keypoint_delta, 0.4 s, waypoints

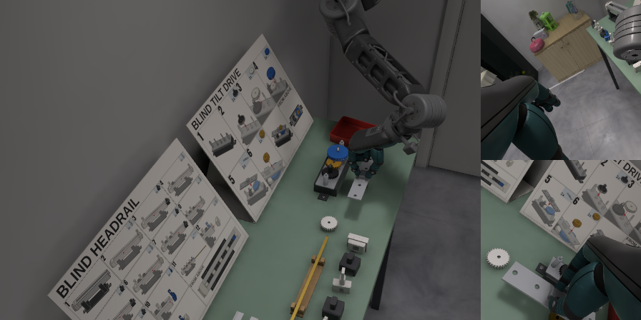R 223 881 905, 0 100 0, -91 0 41, 3, tips 15 34 124, 16 58 125, 7 44 63, -10 43 56. L 527 680 911, 0 100 0, 25 0 97, 96, tips 15 12 123, 21 -106 124, 4 -106 125, -13 -107 122. Camera 1796, -5 67 74, 100 8 0

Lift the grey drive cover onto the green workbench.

R532549451495500500503500497t501509497i502491497m500500500r500500500 L500500500
